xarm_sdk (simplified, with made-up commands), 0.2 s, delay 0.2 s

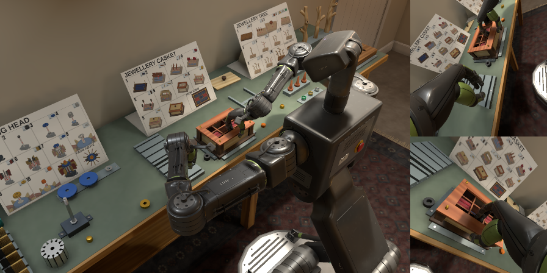R 418 -4 81, 5 -2 -100, 100 -1 5, 41, tips 15 19 124, 24 75 126, 7 75 126, -10 41 65, -22 39 59. L 371 279 124, -1 -1 -100, -64 77 0, 13, tips 15 -33 124, 23 -61 125, 6 -61 126, -9 -40 66, -21 -39 59. Base. Camera -391 886 1125, 56 -50 -67, -67 -74 -1
right.set_servo_cartesian([418.5, -3.8, 80.6, 177.2, 1.0, 89.1])
right.set_gripper_position(360)
right.move_thumb(15.2, 18.9, 124.3)
right.move_index(24.1, 74.6, 125.7)
right.move_middle(6.6, 74.6, 125.6)
right.move_ring(-9.8, 41.1, 65.2)
right.move_little(-21.7, 39.2, 59.0)
left.set_servo_cartesian([370.5, 278.8, 124.5, -179.9, -0.7, -140.0])
left.set_gripper_position(119)
left.move_thumb(14.8, -32.5, 124.0)
left.move_index(23.3, -61.1, 125.2)
left.move_middle(6.0, -60.9, 125.8)
left.move_ring(-9.4, -40.3, 65.8)
left.move_little(-21.2, -39.5, 59.2)
base.move(0.0, 0.0, 0.0)

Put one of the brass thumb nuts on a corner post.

right.set_servo_cartesian([418.5, -4.1, 112.4, 177.1, 1.0, 89.1])
right.set_gripper_position(363)
right.move_thumb(15.1, 18.9, 124.3)
right.move_index(24.1, 75.4, 125.7)
right.move_middle(6.6, 75.1, 125.7)
right.move_ring(-9.8, 40.3, 65.8)
right.move_little(-21.6, 39.3, 59.6)
left.set_servo_cartesian([370.6, 278.6, 124.5, -179.9, -0.7, -140.0])
left.move_thumb(14.7, -32.0, 124.2)
left.move_index(23.8, -61.6, 125.7)
left.move_middle(6.0, -60.7, 125.7)
left.move_ring(-9.4, -40.3, 65.9)
left.move_little(-21.0, -39.5, 59.2)
base.move(0.0, 0.1, 0.0)
